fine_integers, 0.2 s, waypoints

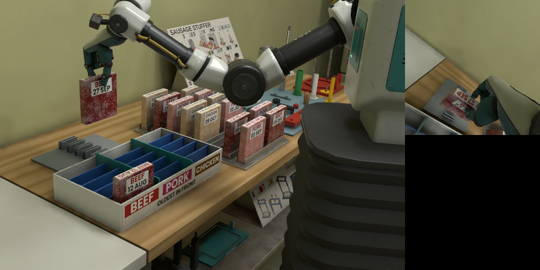R 646 -226 252, -2 0 -100, 87 -50 -2, 8, tips 16 30 124, 15 62 125, 6 45 63, -10 43 56, -22 42 51. Base. Camera 294 992 638, 6 -92 -39, -99 -9 6
64589,-22617,25159,-27125,-15662,233,801,1563,3047,12389,1531,6225,12508,645,4471,6267,-988,4320,5563,-2175,4163,5081,0,0,0

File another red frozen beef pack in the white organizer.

65970,-18656,25176,-27121,-15674,183,0,1706,4438,11987,1731,4913,12070,639,4473,6343,-1001,4348,5543,-2105,4073,5148,-4,10,0
